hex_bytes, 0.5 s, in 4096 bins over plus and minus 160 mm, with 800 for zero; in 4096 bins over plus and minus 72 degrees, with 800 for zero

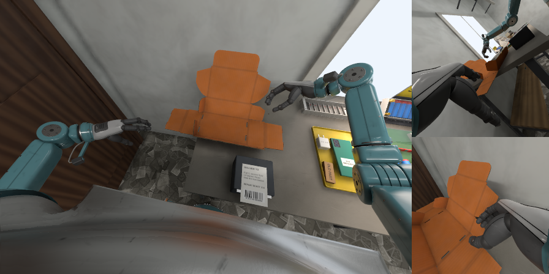R 258 397 378, -65 70 -28, -22 19 96, 35, tips 15 21 124, 21 71 125, 4 72 125. L -262 458 276, 53 82 22, -76 58 -30, 96, tips 16 12 123, 21 -104 125, 5 -107 125. Base. Camera 1303, 0 86 51, 100 0 0

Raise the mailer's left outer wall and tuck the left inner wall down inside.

7B7A41834710A22A60A128008008008008008008008008008D394D8EC9037A9780000800800800800800800800800800800800800
